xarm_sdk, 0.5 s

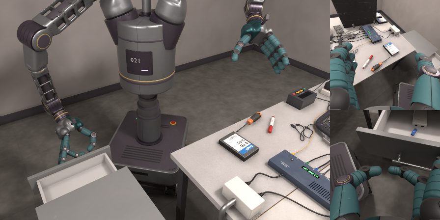R 471 -235 22, 37 68 -64, 87 -49 -1, 19, tips 0 -25 208, 37 160 210, 0 22 211, -37 161 210. L 212 607 548, 87 9 -48, 19 -97 17, 202, tips 0 120 232, 37 -117 234, 0 -117 234, -37 -117 234. Camera 1416 382 1052, -81 -15 -57, -19 98 1
right.set_servo_cartesian([471.4, -235.2, 21.6, -179.5, -50.5, 60.4])
right.set_gripper_position(80)
right.move_thumb(0.0, -25.1, 208.0)
right.move_index(36.8, 160.2, 210.2)
right.move_middle(0.0, 22.2, 211.0)
right.move_ring(-36.8, 160.9, 209.7)
left.set_servo_cartesian([212.2, 606.9, 547.9, 160.8, -59.4, 27.8])
left.set_gripper_position(850)
left.move_thumb(0.0, 119.6, 231.8)
left.move_index(36.8, -116.9, 234.5)
left.move_middle(0.0, -116.9, 234.5)
left.move_ring(-36.8, -116.9, 234.5)

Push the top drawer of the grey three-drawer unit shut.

right.set_servo_cartesian([545.9, -161.3, 22.0, -179.7, -50.1, 61.5])
right.set_gripper_position(81)
right.move_thumb(0.0, -25.7, 208.4)
right.move_index(36.9, 167.0, 203.4)
right.move_middle(0.0, 23.0, 210.9)
right.move_ring(-36.9, 165.3, 205.3)
left.set_servo_cartesian([212.9, 607.4, 547.6, 160.7, -59.3, 27.8])
